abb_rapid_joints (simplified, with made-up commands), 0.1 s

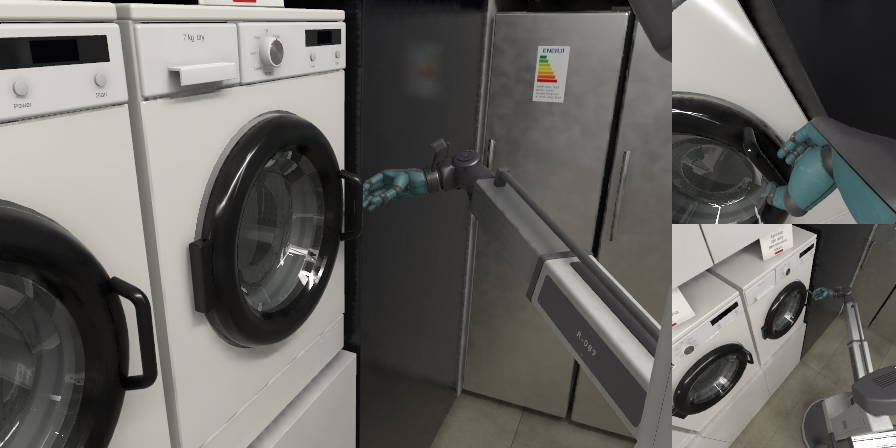R joints 2 106 239 70 -79 8, 781 190 1321, -31 89 -34, 94 33 -1, 35, tips 15 22 122, 21 72 123, 4 72 123, -12 73 120, -28 70 108. Torso joints 679. Camera -349 607 1686, 90 -27 -34, -29 -96 0
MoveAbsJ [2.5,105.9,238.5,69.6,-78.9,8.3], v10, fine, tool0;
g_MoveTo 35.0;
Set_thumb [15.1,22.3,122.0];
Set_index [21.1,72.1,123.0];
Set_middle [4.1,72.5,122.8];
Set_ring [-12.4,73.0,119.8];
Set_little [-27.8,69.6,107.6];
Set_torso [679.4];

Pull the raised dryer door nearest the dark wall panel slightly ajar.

MoveAbsJ [1.0,105.5,229.6,69.1,-77.3,8.5], v400, fine, tool0;
g_MoveTo 27.8;
Set_thumb [15.1,26.8,121.9];
Set_index [21.1,67.4,123.0];
Set_middle [4.1,68.5,122.8];
Set_ring [-12.4,67.6,119.8];
Set_little [-27.6,68.6,107.5];
